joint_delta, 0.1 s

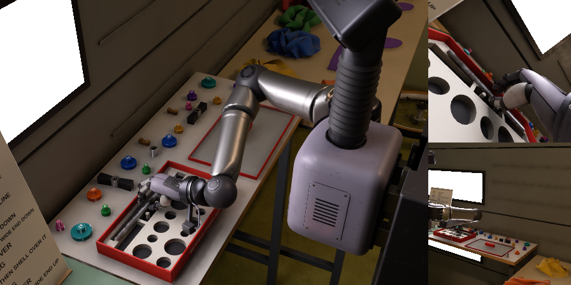R joints 83 27 65 127 1 97 -68, 458 24 37, 54 1 -84, 84 1 54, 15, tips 13 26 105, 20 54 106, 5 53 105, -9 34 54. Torso joints 807. Base. Camera -87 762 914, 36 -70 -61, -89 -46 0

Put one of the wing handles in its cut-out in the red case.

R498490481490451518513499t500500500i500499499m500500500r500500502 B500500500
